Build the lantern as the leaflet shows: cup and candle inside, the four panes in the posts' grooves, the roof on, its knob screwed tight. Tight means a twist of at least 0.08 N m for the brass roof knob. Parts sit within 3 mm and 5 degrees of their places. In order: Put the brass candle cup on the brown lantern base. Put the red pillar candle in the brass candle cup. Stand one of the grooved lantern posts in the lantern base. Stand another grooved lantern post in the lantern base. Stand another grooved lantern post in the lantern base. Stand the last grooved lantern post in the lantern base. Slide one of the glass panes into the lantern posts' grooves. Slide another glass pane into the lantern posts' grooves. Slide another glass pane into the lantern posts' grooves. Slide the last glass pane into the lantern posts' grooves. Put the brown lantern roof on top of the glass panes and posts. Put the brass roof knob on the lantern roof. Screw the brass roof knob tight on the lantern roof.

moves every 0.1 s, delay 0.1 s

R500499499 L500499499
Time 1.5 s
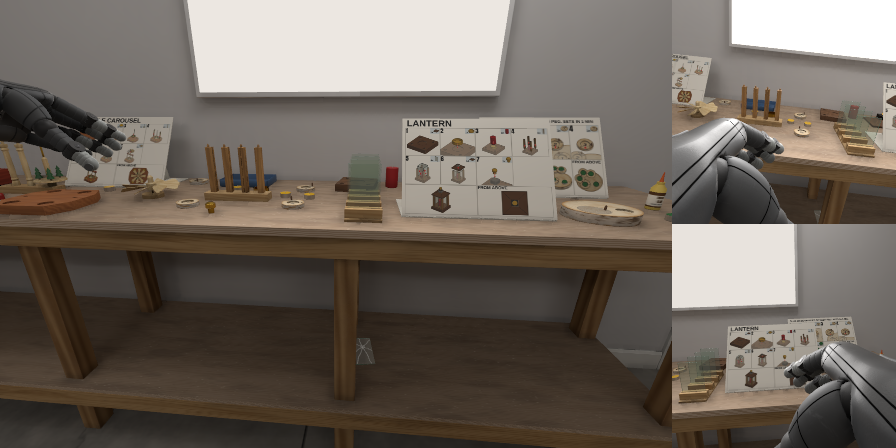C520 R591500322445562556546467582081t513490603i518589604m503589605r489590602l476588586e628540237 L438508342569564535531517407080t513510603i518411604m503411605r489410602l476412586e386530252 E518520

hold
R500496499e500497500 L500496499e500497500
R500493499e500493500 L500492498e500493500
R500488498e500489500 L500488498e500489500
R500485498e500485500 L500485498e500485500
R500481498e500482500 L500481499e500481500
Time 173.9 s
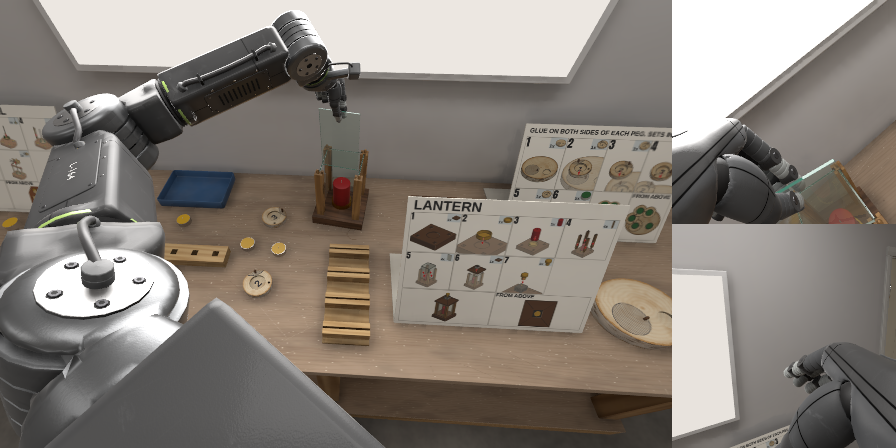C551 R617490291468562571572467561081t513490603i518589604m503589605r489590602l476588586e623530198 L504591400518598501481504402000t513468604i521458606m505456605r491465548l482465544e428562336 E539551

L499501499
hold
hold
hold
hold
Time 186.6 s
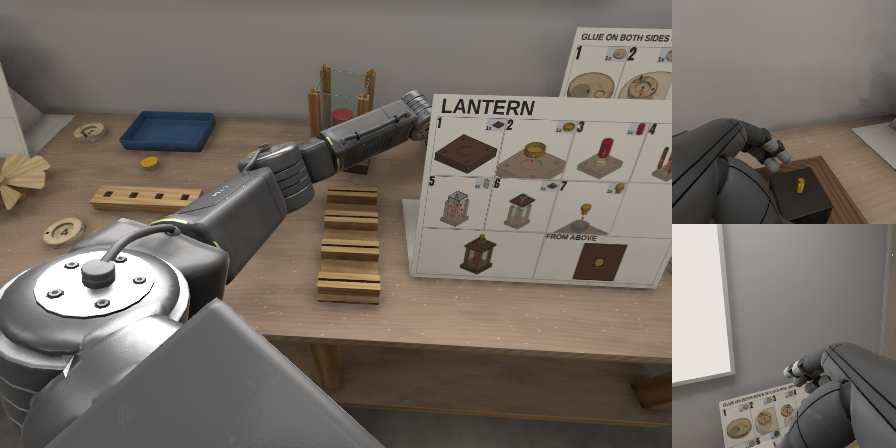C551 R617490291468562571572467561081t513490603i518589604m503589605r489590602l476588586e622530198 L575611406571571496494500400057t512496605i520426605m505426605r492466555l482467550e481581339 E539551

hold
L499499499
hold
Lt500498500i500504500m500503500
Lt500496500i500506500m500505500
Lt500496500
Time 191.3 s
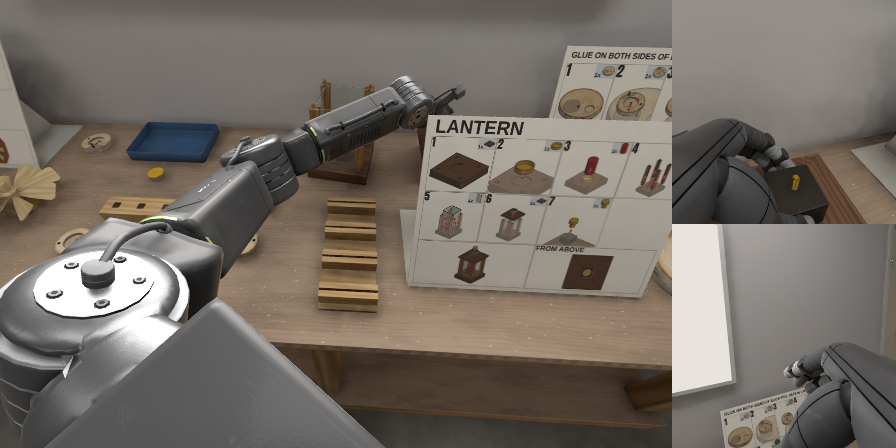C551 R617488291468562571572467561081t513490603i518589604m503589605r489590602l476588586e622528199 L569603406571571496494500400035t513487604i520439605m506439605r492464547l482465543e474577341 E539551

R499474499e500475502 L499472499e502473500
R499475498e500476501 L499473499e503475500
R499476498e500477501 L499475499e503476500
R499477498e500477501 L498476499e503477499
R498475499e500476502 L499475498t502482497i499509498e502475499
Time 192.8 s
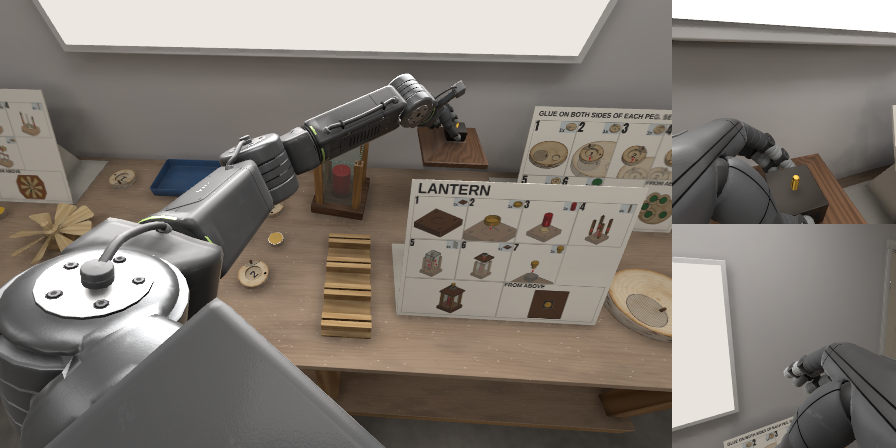C551 R617488291468562571572467561081t513490603i518589604m503589605r489590602l476588586e622528199 L569603406571571496494500400035t513487605i520439605m506439605r492464547l482465543e474577341 E539551

R499479498e501477498 L498478499e503475499
R499483498e501482498 L499482499e503479499
R498490498e500489500 L499488498e504487499
R498495499 L499494498
hold
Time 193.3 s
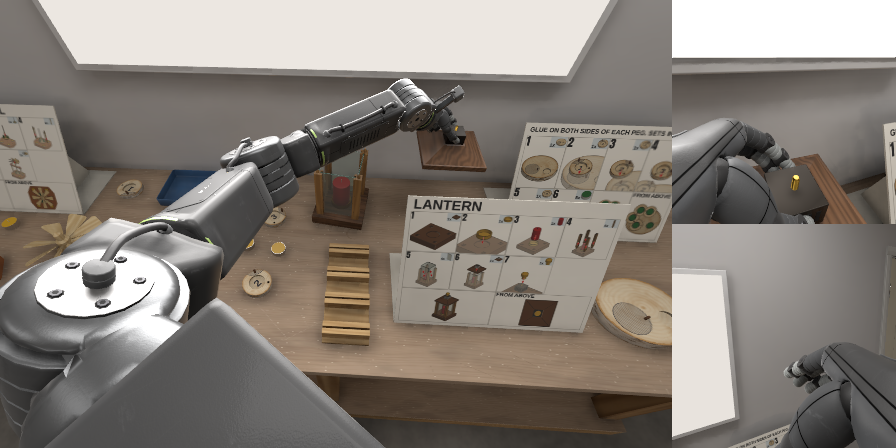C551 R617491291468562571572467561081t513490603i518589604m503589605r489590602l476588586e622530198 L569605406571571496494500400035t513487605i520439605m506439605r492464547l482465543e474579341 E539551

hold
hold
hold
hold
L485499499
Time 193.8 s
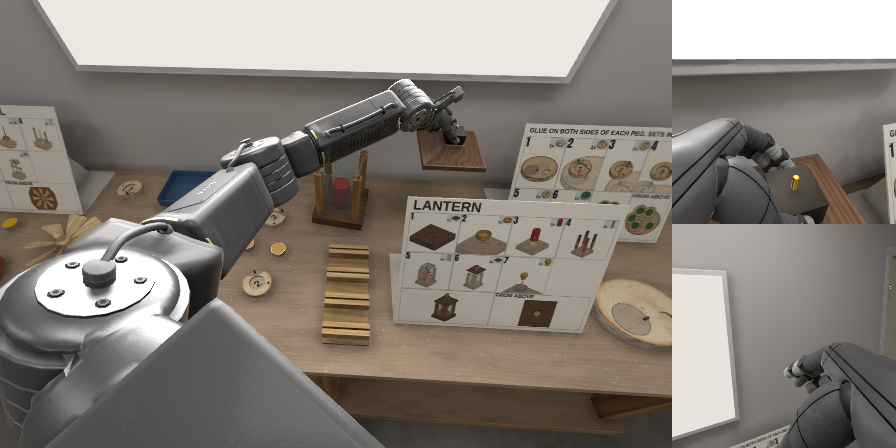C551 R617490291468562571572467561081t513490603i518589604m503589605r489590602l476588586e622530198 L569605406571571496494500400035t513487605i520439605m506439605r492464547l482465543e474579340 E539551

L470500500500502500500t501482496i500509498m499508498
L453502502500503500500
L443502504500504500500
L437503504500504500500
L435503505
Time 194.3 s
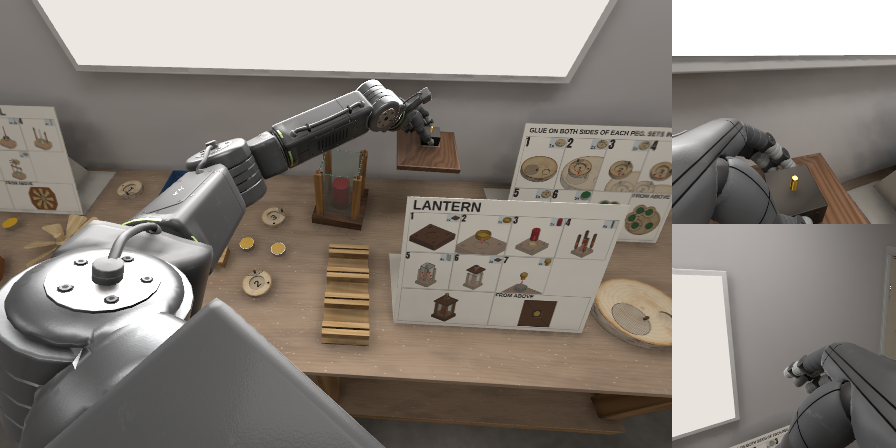C551 R617490291468562571572467561081t513490603i518589604m503589605r489590602l476588586e622530197 L550606407570571493490500400035t511487604i520439605m505439606r492464547l482465543e457580340 E539551

L436503505500503500500e451491494
L437504505500503500500e454488493
L437503506500503500500
L437501507500503500500
L437498508500504500500t504482497
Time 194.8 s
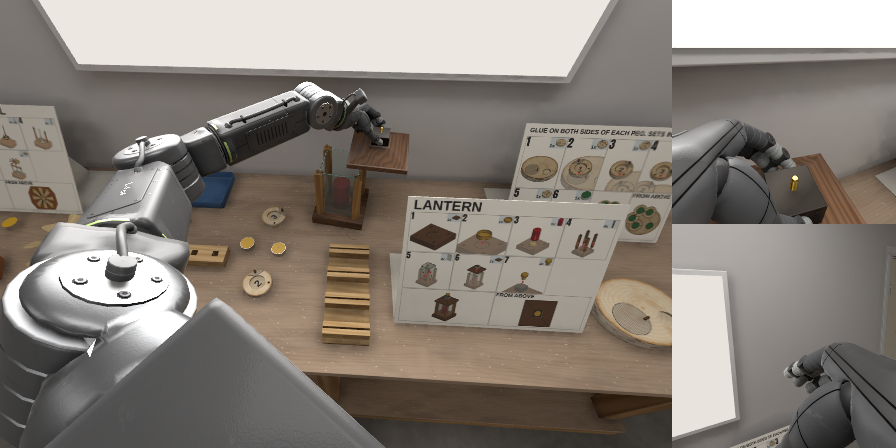C551 R617490291468562571572467561081t513490603i518589604m503589605r489590602l476588586e623530198 L522608410570571490486500401035t511487604i520439605m505439606r492464547l482465543e436575336 E539551

L442497508500504500500
L457504506500504500500
L474513503
L489513500
hold
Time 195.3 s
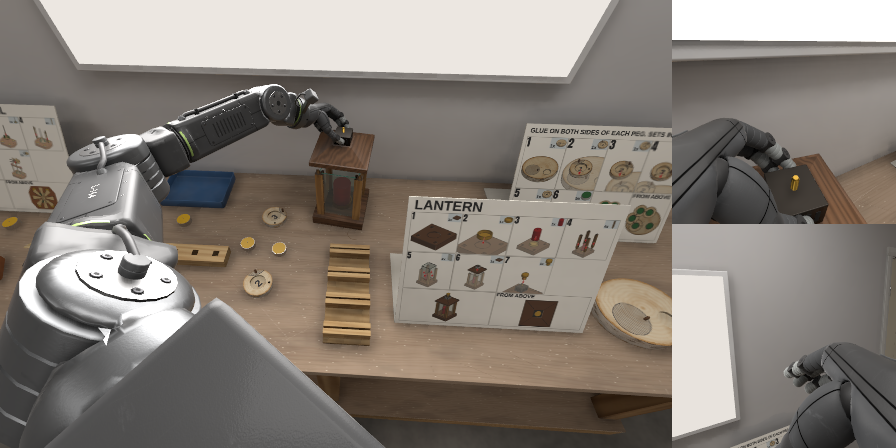C551 R617490291468562571572467561081t513490603i518589604m503589605r489590602l476588586e623530198 L506612412569571487481500402035t512487604i520439605m505439606r492464547l482465543e429574333 E539551

hold
hold
hold
hold
hold
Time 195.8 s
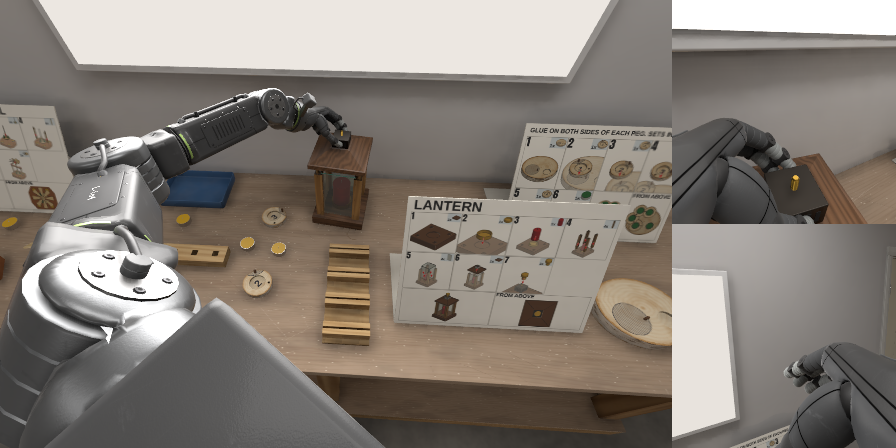C551 R617490291468562571572467561081t513490603i518589604m503589605r489590602l476588586e623530198 L505613412569571487481500402035t512487604i520439605m505439606r492464547l482465543e428574332 E539551

hold
L501498498
hold
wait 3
L500499498
L500501498
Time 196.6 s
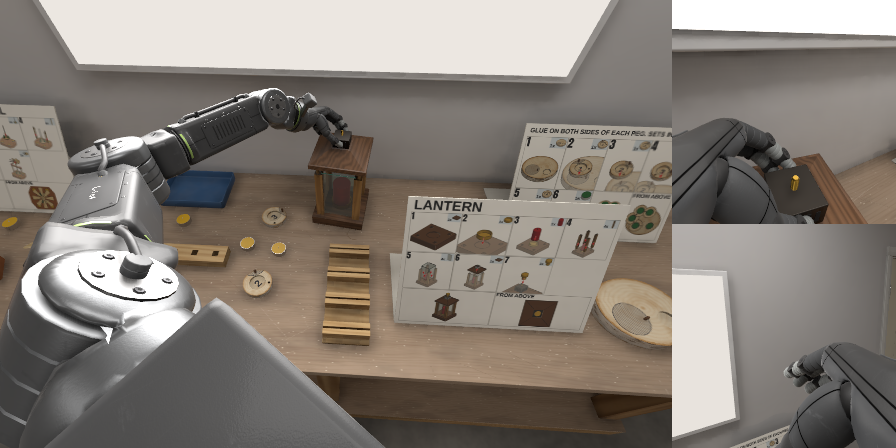C551 R617490291468562571572467561081t513490603i518589604m503589605r489590602l476588586e623530198 L505613412569571487481500402035t512487604i520439605m505439606r492464547l482465543e428574333 E539551

L500503498
L500503498500500501500
L500503498
L500504498
L500504498
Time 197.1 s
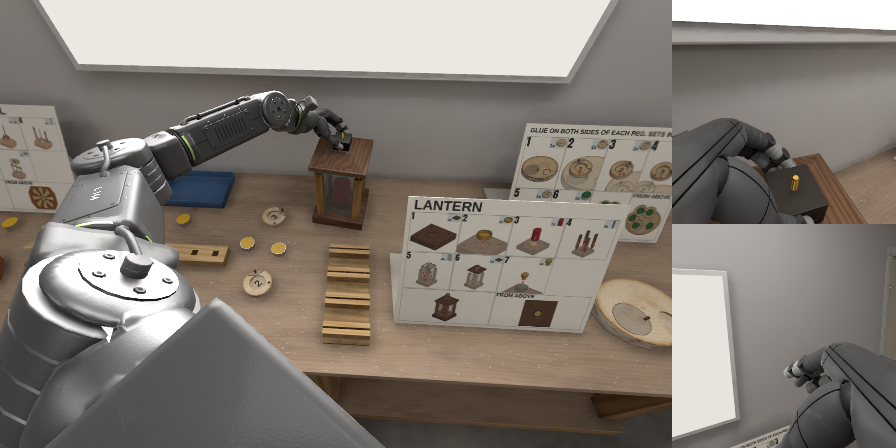C551 R617490291468562571572467561081t513490603i518589604m503589605r489590602l476588586e623530198 L506615412569572487481500402035t512487604i520439605m505439606r492464547l482465543e429575332 E539551

L500504498
L500504498
L499504498
L499504498
L499504498
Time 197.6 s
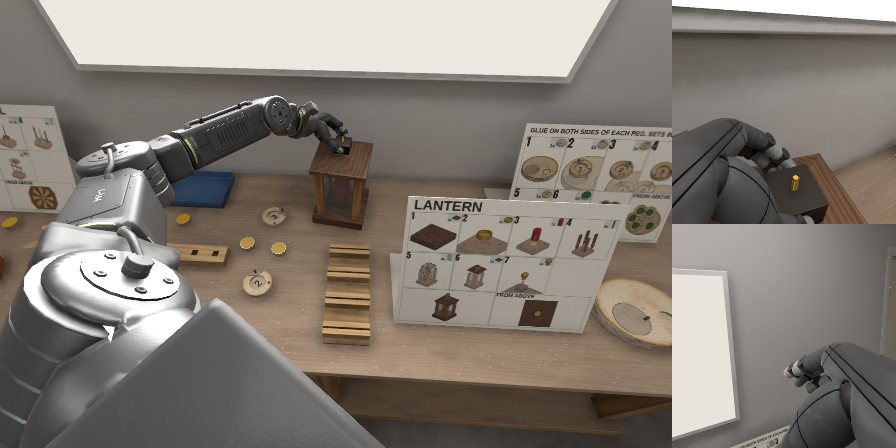C551 R617490291468562571572467561081t513490603i518589604m503589605r489590602l476588586e623530198 L506617412569572487481500402035t512487604i520439605m505439606r492464547l482465543e430576332 E539551

L500503498
hold
hold
hold
hold
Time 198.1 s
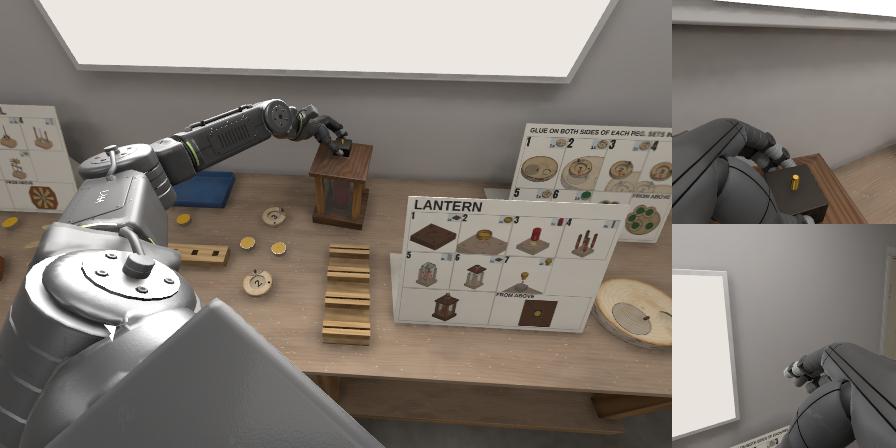C551 R617490291468562571572467561081t513490603i518589604m503589605r489590602l476588586e623530198 L506618412569572487481500402035t513487604i520439605m505439605r492464547l482465543e430577333 E539551

L500500499t501491499i499505499m500504499
Lt499500500i499500500m500500501
Lt500501500i500499500m500499500
Lt500501500i500498500m500498500
Lt500502500i501498500m500497500
Lt500502500i500497500m500496500
Lt500507500i500491500m500489500r500500501l500500501
Li500491500r500502505l500501505
Lt500504500i500493500r500501504
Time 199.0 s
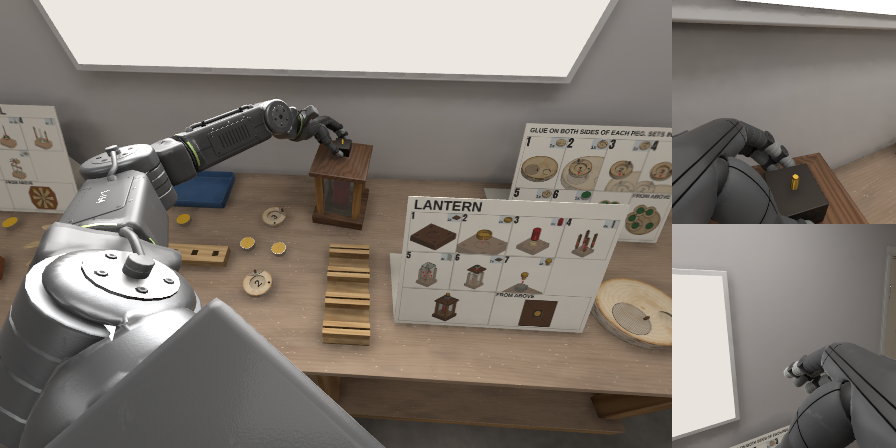C551 R617490291468562571572467561081t513490603i518589604m503589605r489590602l476588586e623530198 L506619412569572487481500402049t512493605i520432605m505431606r492464548l482465544e430577333 E539551

Lm500498500l500501502
Lt500499500r500500502l500500501
Ll500500501
hold
Lr500500502l500500501
Ll500500501
Lr500501502l501501502
L497493499
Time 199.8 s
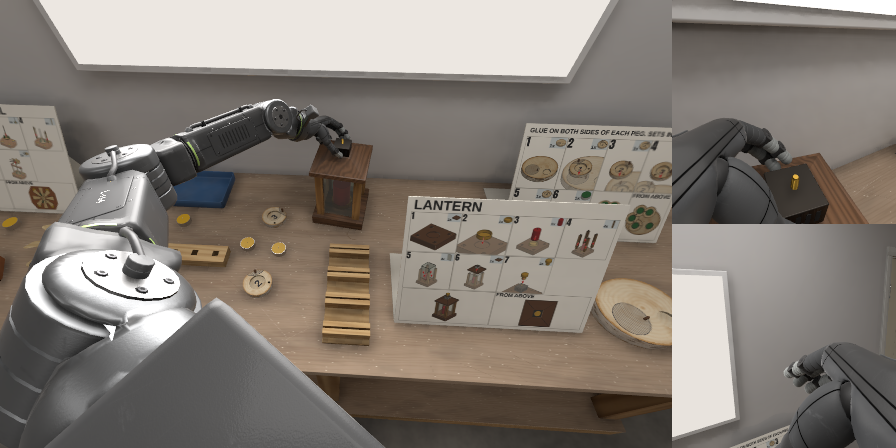C551 R617490291468562571572467561081t513490603i518589604m503589605r489590602l476588586e623530198 L506619412569572487481500402055t512494605i520427605m505426606r492466554l482467549e430577333 E539551

L492483499
L486478501
L481481502
L482488502
L488494501
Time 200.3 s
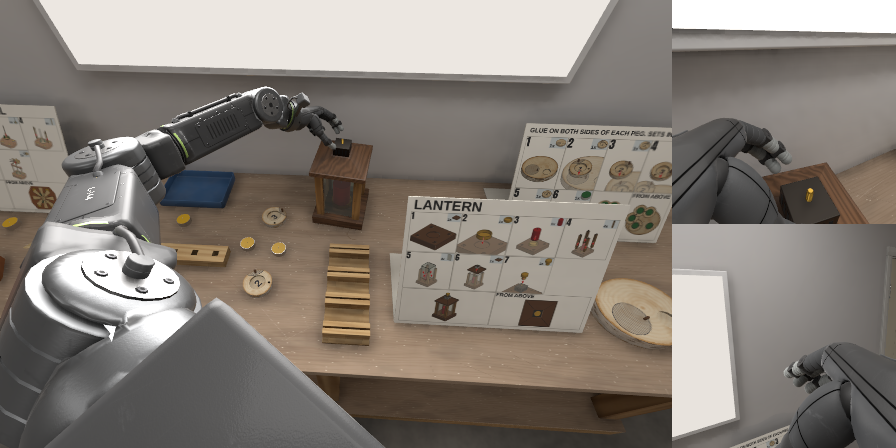C551 R617490291468562571572467561081t513490603i518589604m503589605r489590602l476588586e623530198 L501612413569572487482500402055t512494605i520427605m505427606r492467555l482467550e427574332 E539551

hold
hold
hold
hold
Lt500501500i499499500m500501499
Lt501504501i498495501m499510497
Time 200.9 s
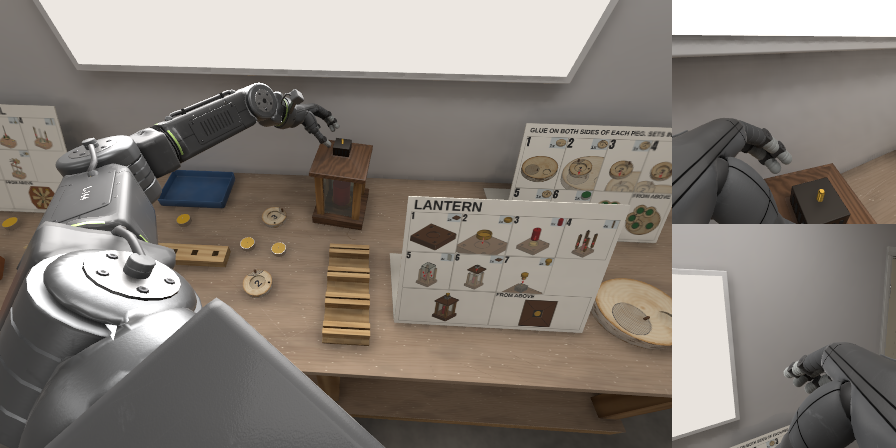C551 R617490291468562571572467561081t513490603i518589604m503589605r489590602l476588586e623530198 L499612413569572487481500402055t512494605i520427605m505427606r492467555l482467550e426573332 E539551

L500499498t500510500i495489500m499529483
Lt500513499i494487499m500534468
Lt500512498i494489498m500525465
hold
hold
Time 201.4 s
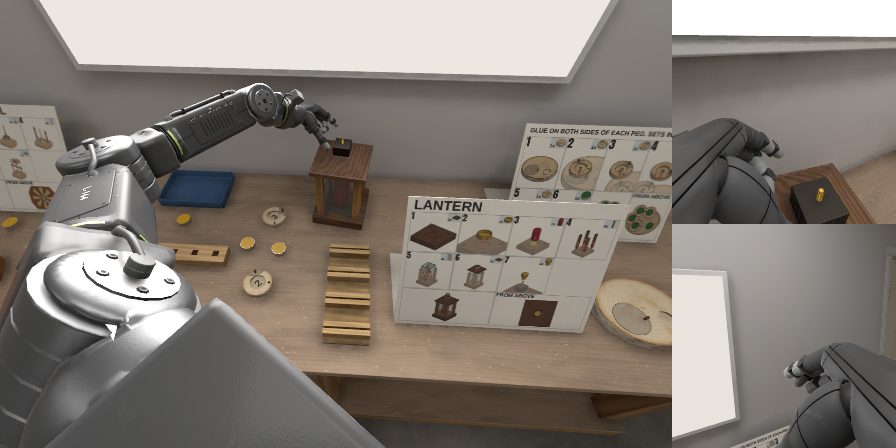C551 R617490291468562571572467561081t513490603i518589604m503589605r489590602l476588586e623530198 L499612413569572487482500402059t512509604i513412604m505463571r492467555l482467550e426573332 E539551

Lm500501495
Lm500500496
hold
Le503509498
Le506517497
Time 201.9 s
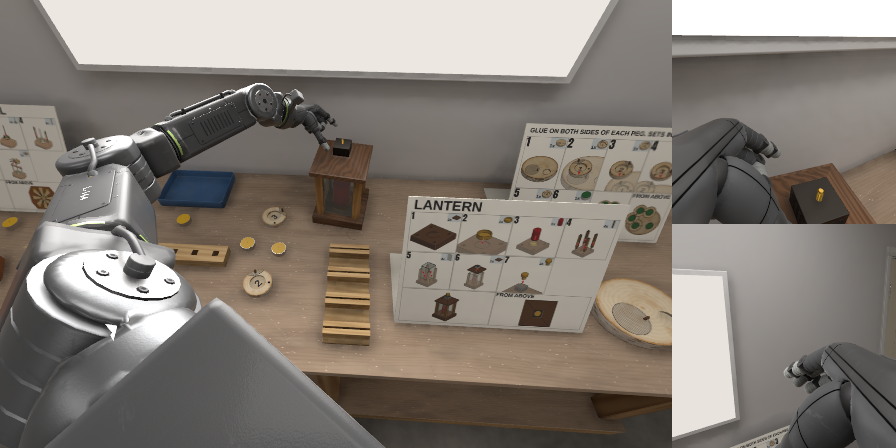C551 R617490291468562571572467561081t513490603i518589604m503589605r489590602l476588586e623530198 L499612413569572487481500402060t513511603i512412604m505464563r492467555l482467550e426574331 E539551

Le508523495
Le510526494
Le512527494
Le515528494
hold
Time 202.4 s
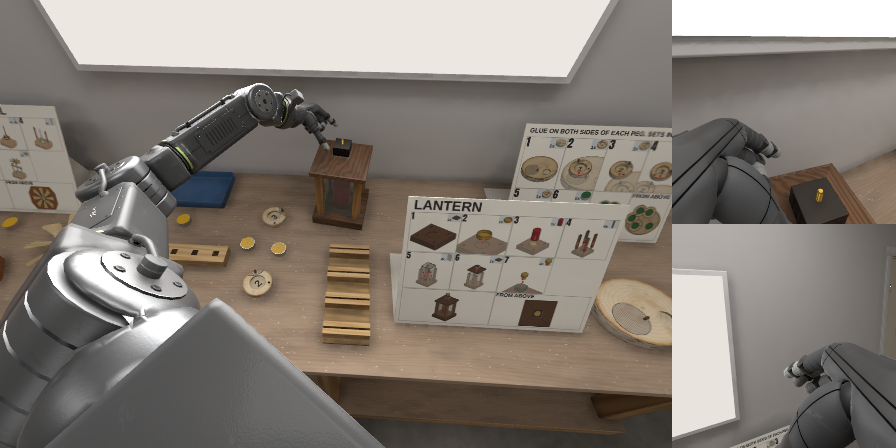C551 R617490291468562571572467561081t513490603i518589604m503589605r489590602l476588586e623530198 L499611413569572487481500402060t513511603i512412604m505464563r492467555l482467550e430585329 E539551

hold
hold
hold
L489499490501500502500t500497501i500503501e489499494
L477499481501500504500t500492501i500509501e474494487
